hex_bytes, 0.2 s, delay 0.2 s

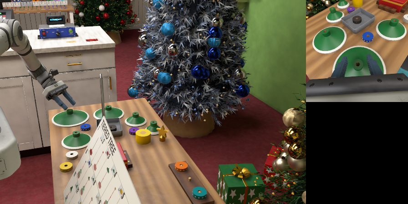R -399 635 1361, 69 64 -34, -44 0 -90, 48. Camera 1429, 0 41 91, 100 0 0

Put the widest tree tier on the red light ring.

7A1807852800800800900
